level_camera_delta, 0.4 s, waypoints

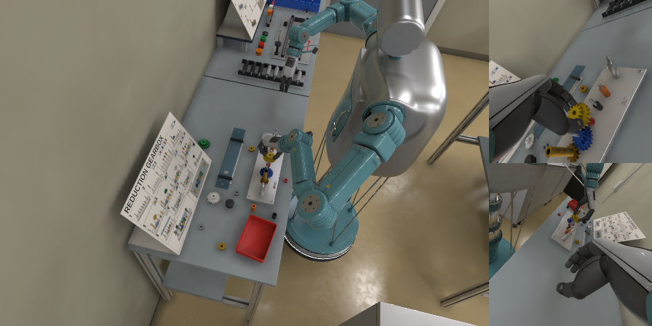R 244 1041 1137, 0 100 0, -40 0 -92, 34, tips 15 22 124, 21 72 126, 4 71 125. L 158 1084 786, 0 100 2, 81 1 -59, 26, tips 15 -25 124, 21 -67 126, 4 -65 125. Base. Camera 1180, 4 82 56, 100 -5 0

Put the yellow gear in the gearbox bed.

R500500500t500500500i500500500m500500500 L500505500500500500485t501492499i499506498m500501500
